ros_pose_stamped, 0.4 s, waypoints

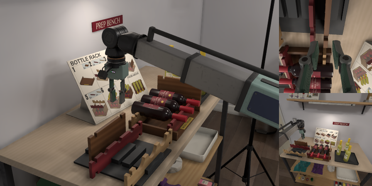R 801 -61 196, 0 0 -100, 100 8 0, 24. Camera 244 817 642, 43 -82 -38, -88 -47 0
pose: {position: {x: 0.8013, y: -0.0607, z: 0.1960}, orientation: {x: 0.680, y: 0.734, z: -0.002, w: 0.002}}
gripper: {position: 0.0244}

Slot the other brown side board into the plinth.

pose: {position: {x: 0.8044, y: -0.0326, z: 0.1608}, orientation: {x: 0.716, y: 0.698, z: -0.001, w: 0.001}}
